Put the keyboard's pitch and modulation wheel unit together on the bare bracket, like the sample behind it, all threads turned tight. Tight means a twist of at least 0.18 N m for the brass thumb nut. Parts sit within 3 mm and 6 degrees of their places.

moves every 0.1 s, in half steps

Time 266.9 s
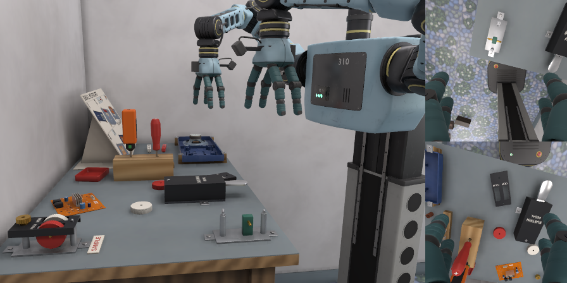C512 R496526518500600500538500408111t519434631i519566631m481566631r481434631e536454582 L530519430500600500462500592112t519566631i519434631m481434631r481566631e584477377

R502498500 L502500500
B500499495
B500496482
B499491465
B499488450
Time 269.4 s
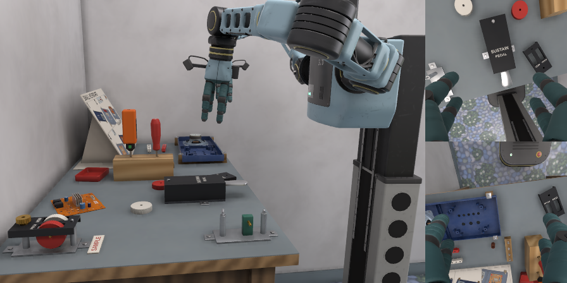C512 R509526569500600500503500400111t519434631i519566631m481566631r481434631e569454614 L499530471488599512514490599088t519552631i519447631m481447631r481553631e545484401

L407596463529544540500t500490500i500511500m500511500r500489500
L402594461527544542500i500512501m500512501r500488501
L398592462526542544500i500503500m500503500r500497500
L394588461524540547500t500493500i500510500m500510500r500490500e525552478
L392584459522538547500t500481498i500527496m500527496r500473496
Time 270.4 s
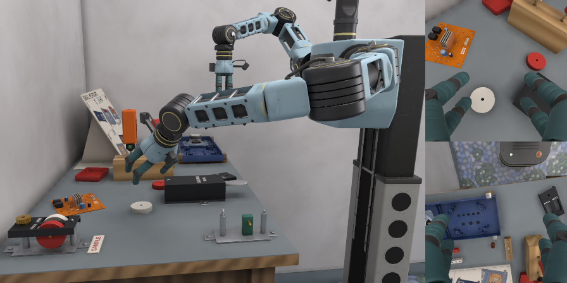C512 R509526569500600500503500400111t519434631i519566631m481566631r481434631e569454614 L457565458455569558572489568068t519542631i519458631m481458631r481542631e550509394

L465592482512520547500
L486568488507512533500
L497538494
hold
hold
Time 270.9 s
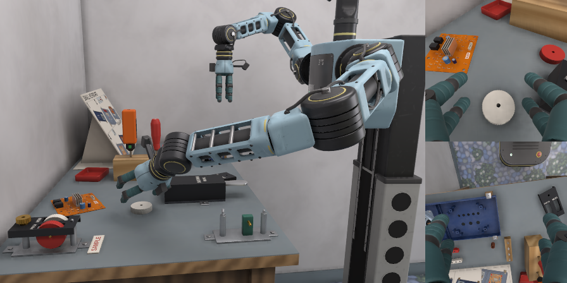C512 R510526569500600500503500400111t519434631i519566631m481566631r481434631e569454614 L454575456449557564578500563069t519542631i519457631m481457631r481543631e551521397

hold
hold
L502502502
L502506502
L503510504
L503512504
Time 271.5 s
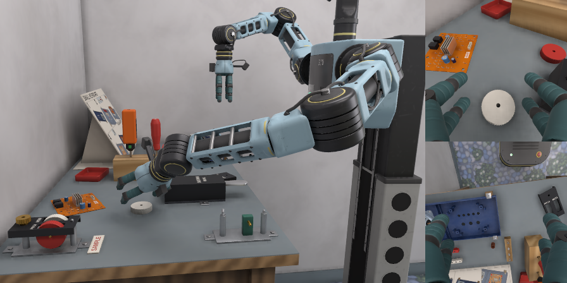C512 R510526569500600500503500400111t519434631i519566631m481566631r481434631e569454614 L454576457449557564578500563069t519542631i519457631m481457631r481543631e551522397

L503512506
L503512506
L503514506
L503514506
L503514504
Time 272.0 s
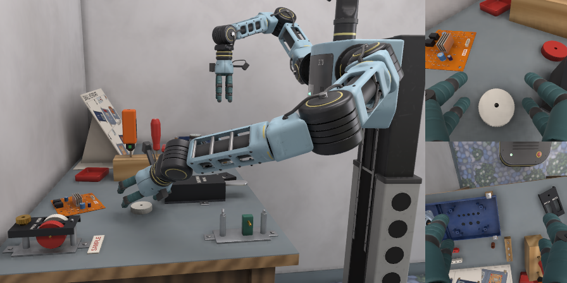C512 R510526569500600500503500400111t519434631i519566631m481566631r481434631e569454614 L454579458449557564578500563069t519542631i519457631m481457631r481543631e551523398

L502514502
L502514500
L502514500
L502512500
L502508502
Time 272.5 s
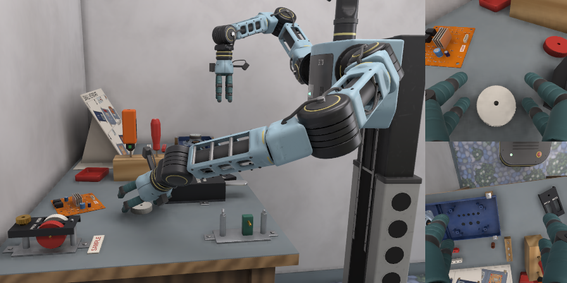C512 R509526569500600500503500400111t519434631i519566631m481566631r481434631e569454614 L454582458449557564578500563069t519542631i519457631m481457631r481543631e551525399

L502504502
hold
hold
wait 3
L504496501
hold
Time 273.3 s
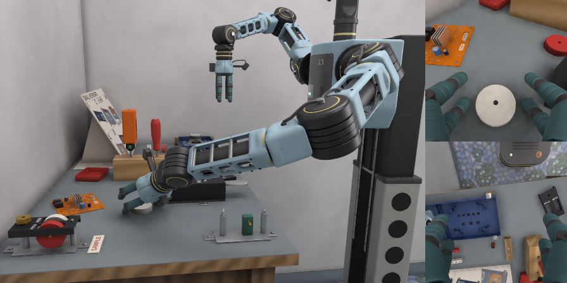C512 R509526569500600500503500400111t519434631i519566631m481566631r481434631e569454614 L454583458449557564578500563069t519542631i519457631m481457631r481543631e551525399

hold
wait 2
Lt500488500i500512500m500512500r500488500
hold
Lt500488500i500512500m500512500r500488500
Lt500496499i500506499m500506499r500494499
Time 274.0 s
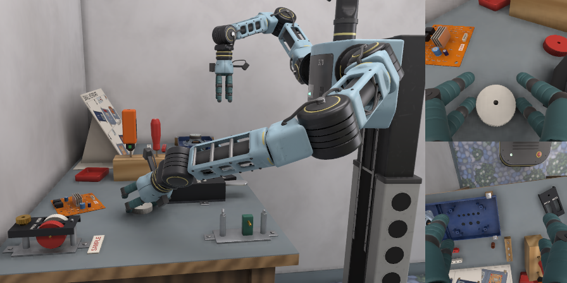C512 R509526569500600500503500400111t519434631i519566631m481566631r481434631e569454614 L454582458449557564578500563048t519531631i519467631m481467631r481533631e551525399

Lt500488497i500519496m500520496r500480496
Lt500478493i500533488m500536488r500464488
L502498500t500473489i500541480m500545479r500455479
Lt500508503i500490503m500504500r500496500
Lt500517506m500505500r500495500
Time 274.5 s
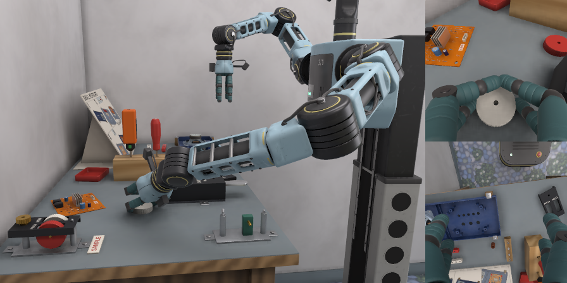C512 R509526569500600500503500400111t519434631i519566631m481566631r481434631e569454614 L454582458449557564578500563000t519511625i519497622m481468631r481531631e551525399

hold
Lm500507499r500493499
Lm500508499r500492499
Lm500509499r500491499
Lm500510499r500490499
L502496500m500511499r500489499
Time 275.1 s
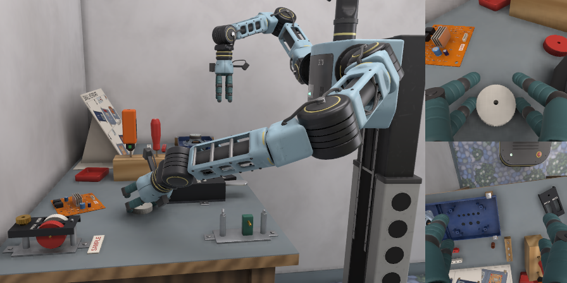C512 R509526569500600500503500400111t519434631i519566631m481566631r481434631e569454614 L454582458449557564578500563039t519527631i519473631m481468632r481532632e551525399

L502480500m500512498r500488498
L506462501496500501500m500513498r500487498
L518448499483502497500m500514498r500486498
L536442494468502493500
L551450490456504491500m500515497r500485497
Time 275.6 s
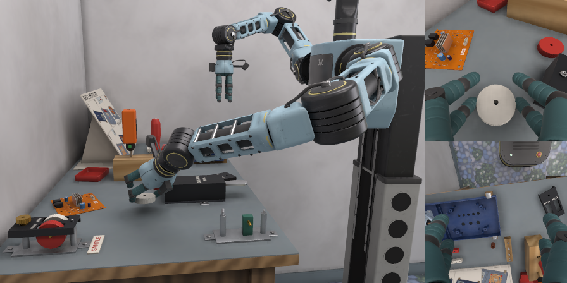C512 R509526569500600500503500400111t519434631i519566631m481566631r481434631e569454614 L457575458450564558579505562039t519527631i519473631m481468632r481532632e551518396

L563464486449506488500m500516497r500484497
L568478483447508486500m500517497r500483497e507436483
L572486482447508484500m500517496r500483496
L574492480446508482500m500518496r500482496
L574494482448508482500m500519496r500481496
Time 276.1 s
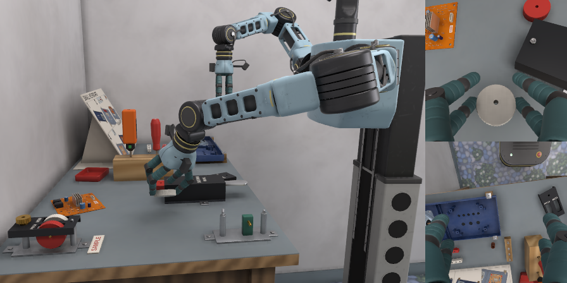C512 R509526569500600500503500400111t519434631i519566631m481566631r481434631e569454614 L471572453460585533583518553039t519527631i519473631m481468632r481532632e553506391

L574496480448510480500m500520495r500480495
L576496479448510480500
L576498481448510478500m500521495r500479495
L576498481447512476500m500522494r500478494
L576498481449512474500
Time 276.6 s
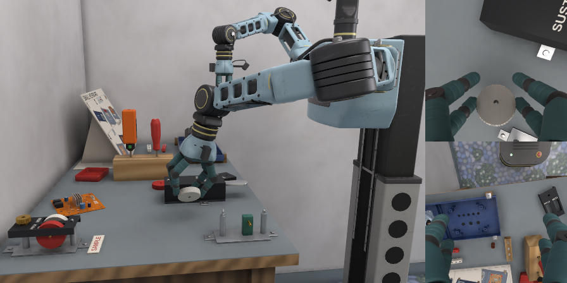C512 R510526569500600500503500400111t519434631i519566631m481566631r481434631e569454614 L486571449474596503589523540039t519527631i519473631m481468632r481532632e552501392

L576496483449512474500m500523494r500477494
L576498481451512472500m500524493r500476493e466482528
L576498483453512471500e464484530
L576498481452512469500m500525493r500475493e463484532
L576498481452512467500m500525492r500474492
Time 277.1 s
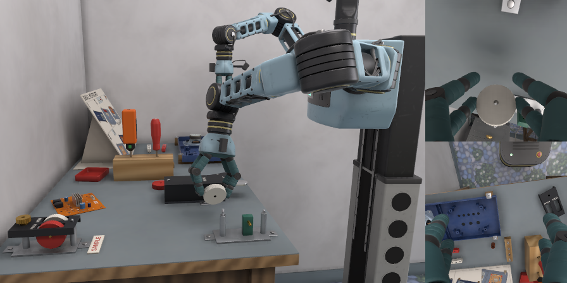C512 R510526569500600500503500400111t519434631i519566631m481566631r481434631e569454614 L501571444490596472595517526039t519527631i519473631m481468632r481532632e546498396

L576496481452512467500m500526492
L576498483454510467500m500527492r500473492
L570496484458510468500m500527491r500473491
L561496486465508471500m500528491r500472491
L541496491476506480500r500471491
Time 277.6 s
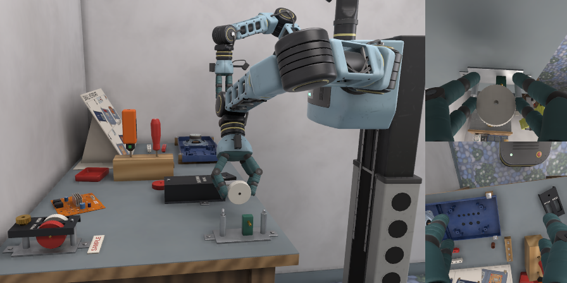C512 R509526569500600500503500400111t519434631i519566631m481566631r481434631e569454614 L515570440506584447599503516039t519527631i519473631m481469631r481531632e540497403

L523498494m500529490r500471490
Lm500530490r500470490
hold
Lm500531489r500469489
hold
Lm500532489r500468489
Lr500467488
L504500499m500533488
L504502499m500534488r500466488
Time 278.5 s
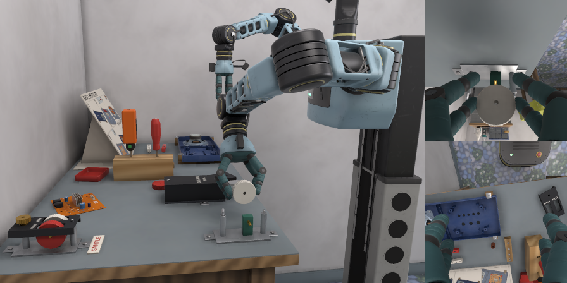C512 R509526569500600500503500400111t519434631i519566631m481566631r481434631e569454614 L517570440508582444599500515039t519527631i519473631m481469631r481531631e538498404

Lr500466487
Lm500535487r500465487
hold
Lm500536486r500464486
hold
L502510498m500537486r500463485
L501532494m500537485
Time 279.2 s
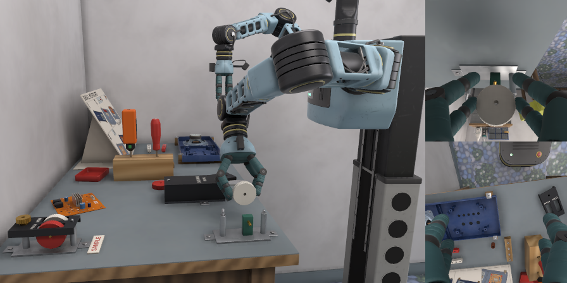C512 R510526569500600500503500400111t519434631i519566631m481566631r481434631e569454614 L517571440508582444599500515039t519527631i519473631m481469631r481531631e538498404

L502552489500498500500m500538485r500462485
L502566486
L500558488m500539484r500461484
L501536492500500500500
L501516496m500540484
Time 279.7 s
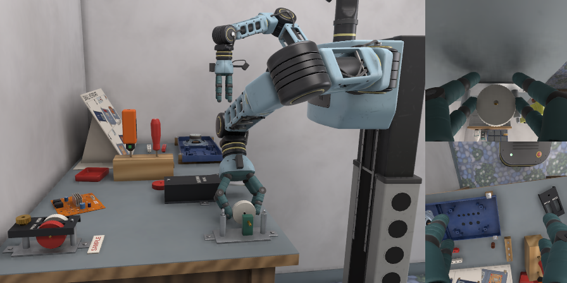C512 R509526569500600500503500400111t519434631i519566631m481566631r481434631e569454614 L516582438509582443599500516039t519527631i519473631m481469631r481531631e538503405

Lr500460484
Lm500541483
Lr500459483
hold
L504500497
L503500495
L505500491
L504498487
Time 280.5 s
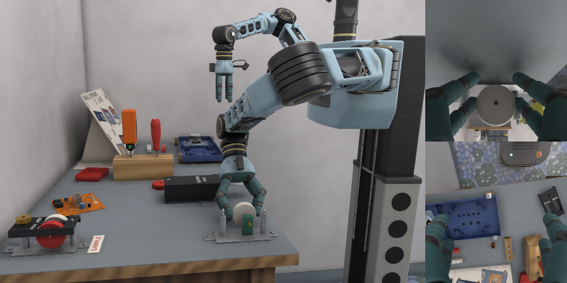C512 R509526569500600500503500400111t519434631i519566631m481566631r481434631e569454614 L517582437509582443599500516039t519527631i519473631m481469631r481531631e538503405

L504498485
L504498485
L504500485
L504500485
L504500485
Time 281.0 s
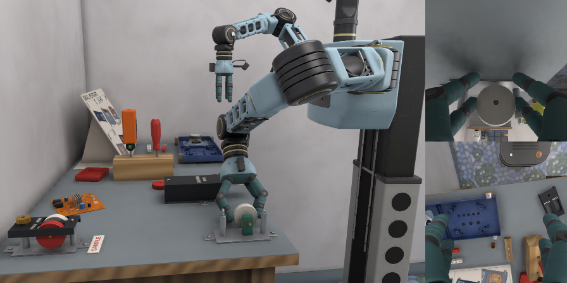C512 R510526569500600500503500400111t519434631i519566631m481566631r481434631e569454614 L517582434509582443599500516039t519527631i519473631m481469631r481531631e540503403

L504498487
hold
hold
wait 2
Lm500521495r500479495
Lm500483499r500517499
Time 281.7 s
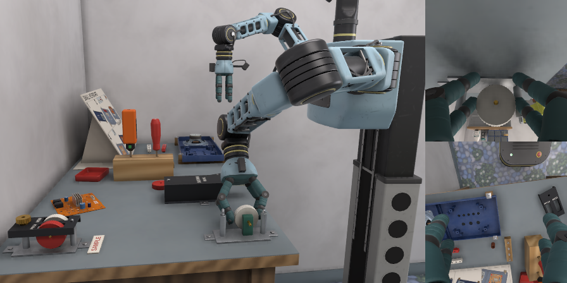C512 R509526569500600500503500400111t519434631i519566631m481566631r481434631e569454614 L517582433509582443599500516039t519527631i519473631m481468632r481532632e541503401

Lm500482500r500518500
Lm500482499r500518499
Lm500492499r500509499
Lm500502500r500498500
Lm500506500r500494500
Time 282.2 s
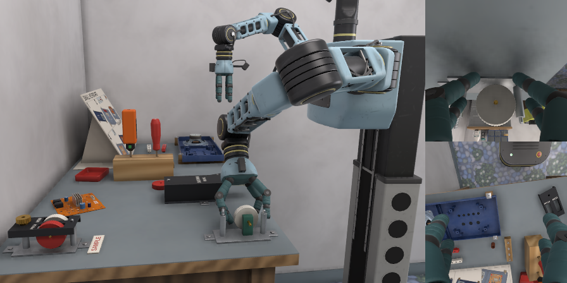C512 R510526569500600500503500400111t519434631i519566631m481566631r481434631e569454614 L517582433509582443599500516039t519527631i519473631m481454631r481547631e541503402

Lm500506500r500494500
Lr500496500
hold
hold
L500496514t500515500i500485500m500499500r500501500
L497488529501498504500r500501500
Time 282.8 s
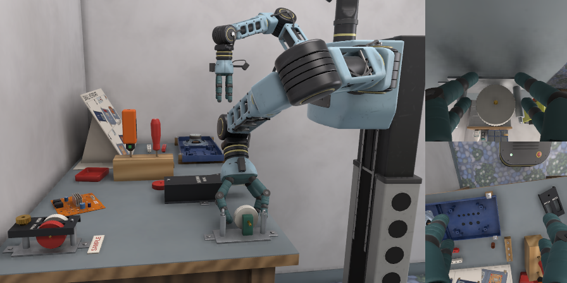C512 R510526569500600500503500400111t519434631i519566631m481566631r481434631e569454614 L517582434509582443599500516051t519534631i519467631m481458631r481542631e541503402

L492462540502492514500t500513500
L488432540503484528500
L484402537505474544500i500497500
L479384534505466556500e507438495
L468386540508460563500e501430506
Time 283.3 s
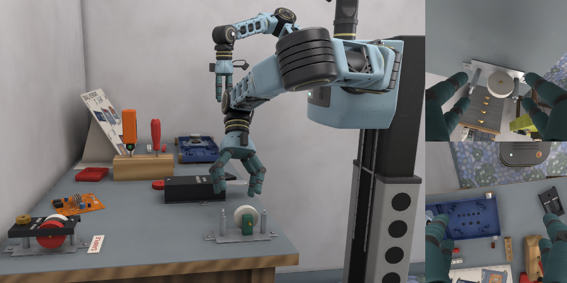C512 R510526569500600500503500400111t519434631i519566631m481566631r481434631e569454614 L514566441496584446592523530069t519543631i519458631m481457631r481543631e540497403

L456400552511458565500e489438520
L442426568515458566500e476460536
L428448581519458566500e464478553
L420472590523460563500
L415486597525460563500
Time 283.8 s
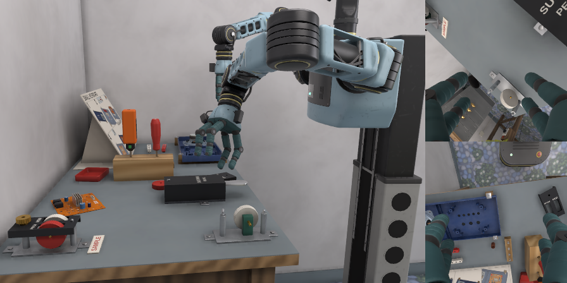C512 R509526569500600500503500400111t519434631i519566631m481566631r481434631e569454614 L500553456473583451561554558069t519543631i519457631m481457631r481543631e535489410

L411494600526462561500
L409498602530464560500
L409500602532466558500
L409502602536466557500
L409504600538466557500
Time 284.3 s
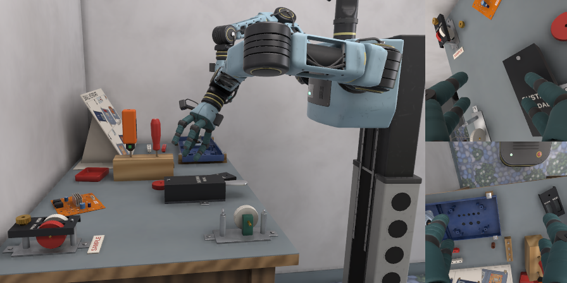C512 R509526569500600500503500400111t519434631i519566631m481566631r481434631e569454614 L481553477453578458520556581069t519543631i519457631m481457631r481543631e527492426

L411508600542468558500
L414522593544468558500
L421540586548470559500
L435568572550472557500
L451592557551474554500
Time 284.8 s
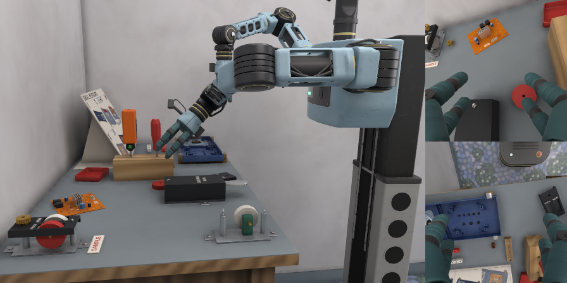C512 R509526569500600500503500400111t519434631i519566631m481566631r481434631e569454614 L464560495433567468482528594069t519543631i519457631m481457631r481543631e523500441

L466602540549478549500e504572534
L478598526543482540500e504558536
L488568514529490526500e504532522
L497538505
hold
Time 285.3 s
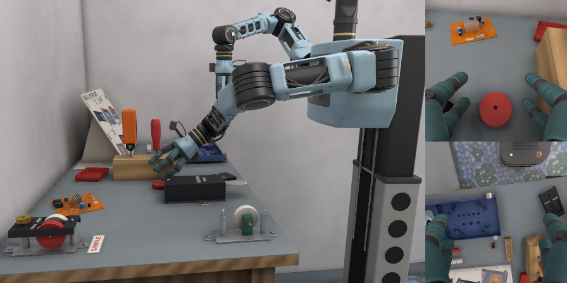C512 R509526569500600500503500400111t519434631i519566631m481566631r481434631e569454614 L459574500422558474469501595069t519543631i519457631m481457631r481543631e523511448

L502504498502500502500
L502502498
hold
hold
L502502498
L502506498
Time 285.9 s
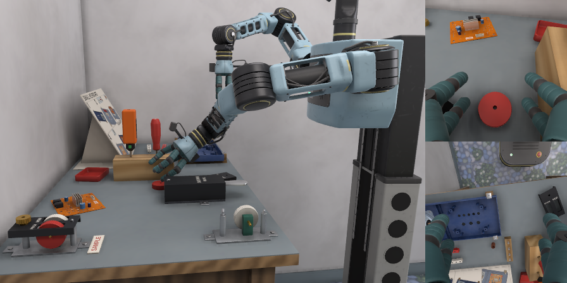C512 R509526569500600500503500400111t519434631i519566631m481566631r481434631e569454614 L459575500422558475469500595069t519543631i519457631m481457631r481543631e523511448

L501510496
L501512496500500502500
L504514497
L504514497
L502514498
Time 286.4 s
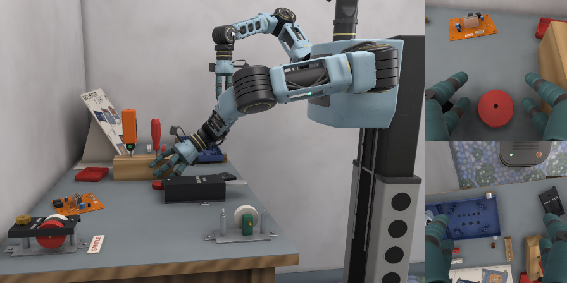C512 R509526569500600500503500400111t519434631i519566631m481566631r481434631e569454614 L459578500422557474469500595069t519543631i519457631m481457631r481543631e524513448

L502514498
L502514498
L502514498
L502514498
L502514498
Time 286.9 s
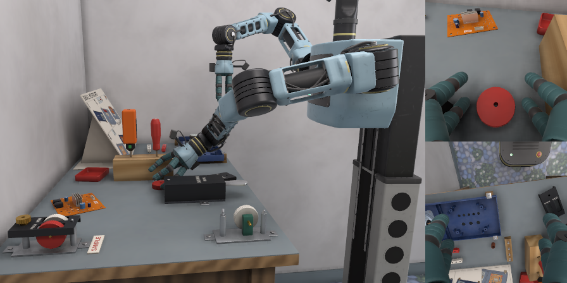C512 R509526569500600500503500400111t519434631i519566631m481566631r481434631e569454614 L459581500422557475469500595069t519543631i519457631m481457631r481543631e524514449

L502512498
L502508498
hold
hold
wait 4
L501498496
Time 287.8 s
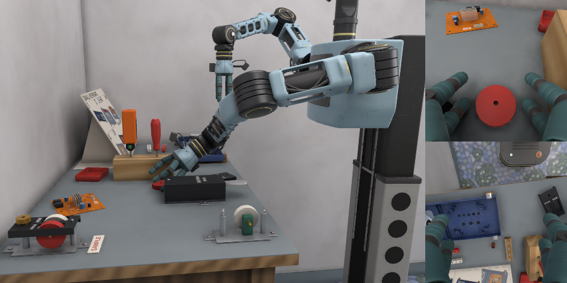C512 R509526569500600500503500400111t519434631i519566631m481566631r481434631e569454614 L459583500422557475469500595069t519543631i519457631m481457631r481543631e524515450

hold
hold
hold
Lt500499500i500501500m500502500r500499500
Lt500488500i500512500m500512500r500488500
hold
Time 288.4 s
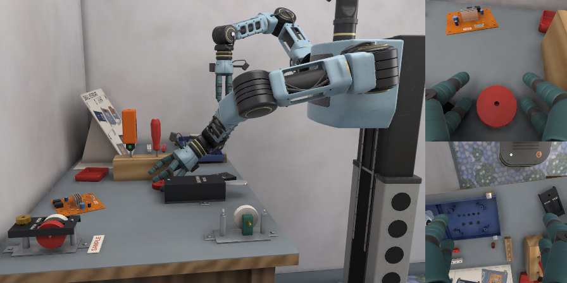C512 R509526569500600500503500400111t519434631i519566631m481566631r481434631e569454614 L459583499422557475469500595059t519537631i519462631m481462631r481538631e524515449

Lt500488500i500512500m500512500r500488500
Lt500496499i500507499m500507499r500493499
Lt500488497i500520495m500522495r500479495
Lt500478492i500534486m500537486r500463486
Lt500474490i500538481m500545480r500455480
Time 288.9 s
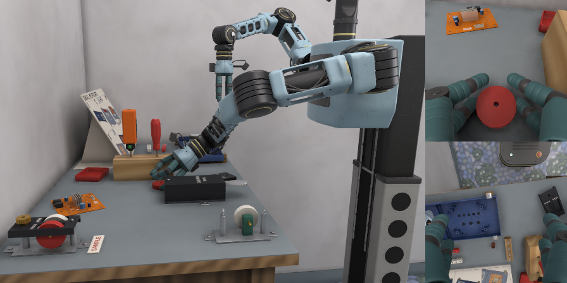C512 R509526569500600500503500400111t519434631i519566631m481566631r481434631e569454614 L459583499422557475469500595009t519515627i519491625m481469631r481532631e524515449

Lt500507502i500488503m500504500r500495500
Lt500517506r500495500
Lm500505500r500494500
Lt500507502m500507500r500492500
Lm500508500r500491500
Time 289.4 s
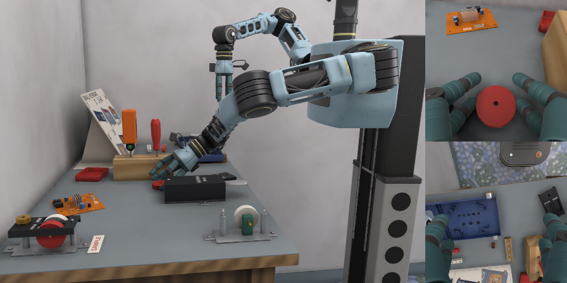C512 R510526569500600500503500400111t519434631i519566631m481566631r481434631e569454614 L459583499422557475469500595038t519528631i519473630m481467632r481533632e524515449

Li500498501m500509499r500490499
Lm500510499r500489499
L502496498m500511498r500488498
L504480497m500512498
L505458495504500499500m500513498r500487497
L511426482518496497500r500486497
L521402466535490492500m500514497
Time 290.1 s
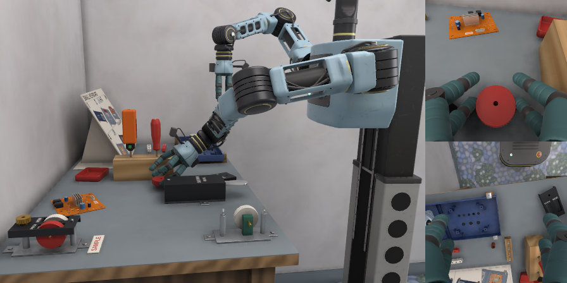C512 R509526569500600500503500400111t519434631i519566631m481566631r481434631e569454614 L460577499422558476469498595040t519528631i519472631m481468632r481532632e524512446

L535392444553484487500m500515497r500485497
L549398425562480484500m500516497r500484496
L561420405565476479500m500517496
L571444391565474477500m500518496r500483496
L578466382563472475500r500482496
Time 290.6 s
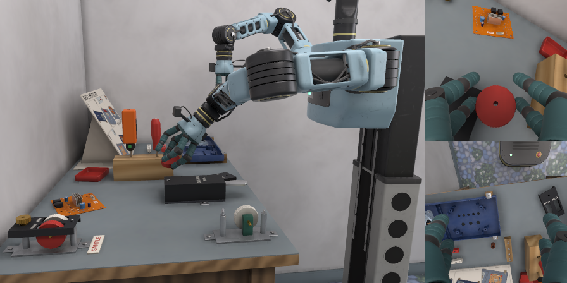C512 R509526569500600500503500400111t519434631i519566631m481566631r481434631e569454614 L469560484432573493455466582040t519528631i519472631m481468632r481532632e530504417

L583482377561472474500m500519495r500481495
L585492375558472472500m500520495e633494361
L584496373556472471500m500521495r500480495
L585498375554472469500m500521494
L583498375551470467500m500522494r500479494
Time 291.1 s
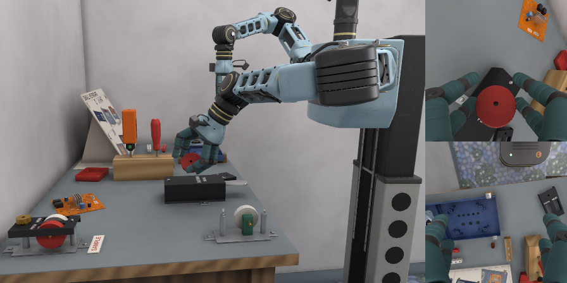C512 R510526569500600500503500400111t519434631i519566631m481566631r481434631e569454614 L486558460447584513433449554040t519528631i519472631m481468632r481532632e557503389

L583498375549468464500m500523494r500478494
L583498375548468462500m500523494r500477494
L583498375546468458500m500524493
L581500375545468456500r500476493
L581502375543468454500m500525493r500475493
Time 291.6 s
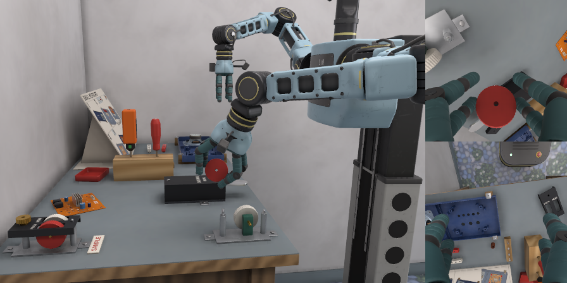C512 R510526569500600500503500400111t519434631i519566631m481566631r481434631e569454614 L502558435465588532412457521040t519528631i519472631m481469631r481532631e588501380

L581508377543468454500r500474493
L580524381543466452500m500526492r500474492
L575542388541466451500m500527492r500473492e539502502
L562560407535470452500r500472492e510506498
L547566429528476459500m500528491r500472491e486508498
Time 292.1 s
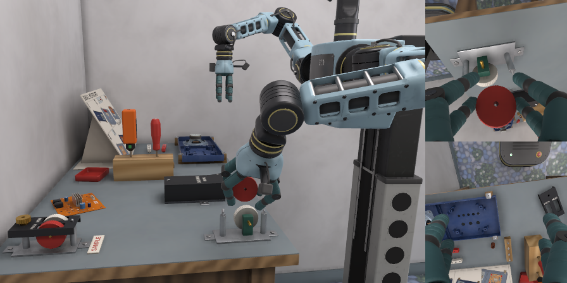C512 R510526569500600500503500400111t519434631i519566631m481566631r481434631e569454614 L518564413484584551401486491040t519528631i519472631m481469631r481532631e601500380

L529550457516484471500m500529491r500471491e479504497
L515528479508492485500r500470491e486502498
Lm500530490r500470490e492502499
Lr500469490
Lm500531490
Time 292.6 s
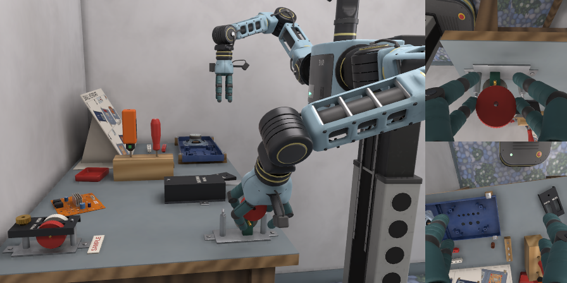C512 R510526569500600500503500400111t519434631i519566631m481566631r481434631e569454614 L521571407491582557401500484040t519528631i519472631m481469631r481532631e599500380

Lr500468489
Lm500532489r500467489
Lm500533489
L503498504r500466488
Lm500534488
Lr500465487
Lm500535488r500464487
L500500502m500535487
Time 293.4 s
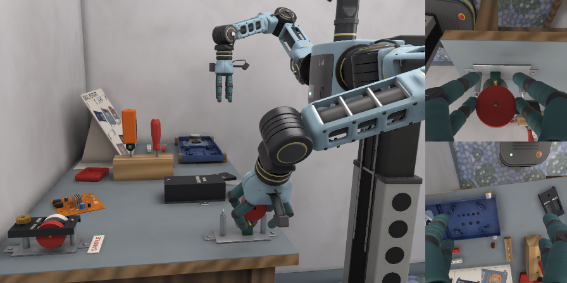C512 R510526569500600500503500400111t519434631i519566631m481566631r481434631e569454614 L521571407491582556401500484040t519528631i519472631m481469631r481531631e599500380

Lm500536487r500463486
hold
Lm500537486r500462486
Lr500462485
L503508504m500538485r500461485
L503522506m500539485
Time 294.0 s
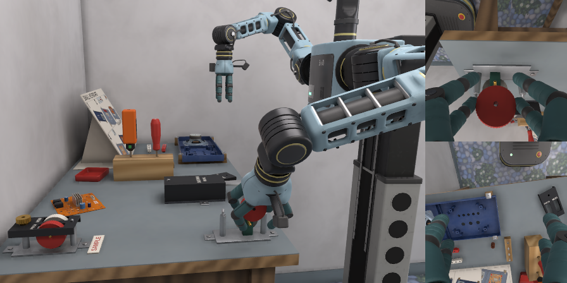C512 R510526569500600500503500400111t519434631i519566631m481566631r481434631e569454614 L521571408491582556401500484040t519528631i519472631m481469631r481531631e598500380

L502536510r500460484
L502546510m500540484
L500550512r500459483
L502550512m500541483
L502538510
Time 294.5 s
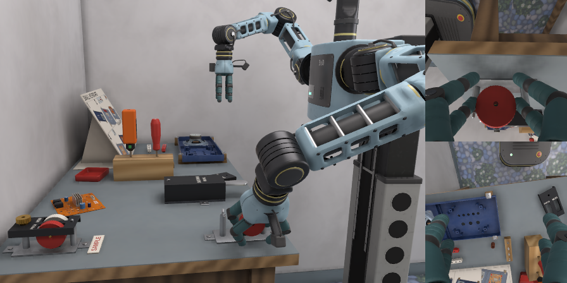C512 R509526569500600500503500400111t519434631i519566631m481566631r481434631e569454614 L521581410491582557401500484040t519528631i519472631m481469631r481531631e595501380

L503522506
hold
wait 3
L500498502
L501498506500502500500
L499498508
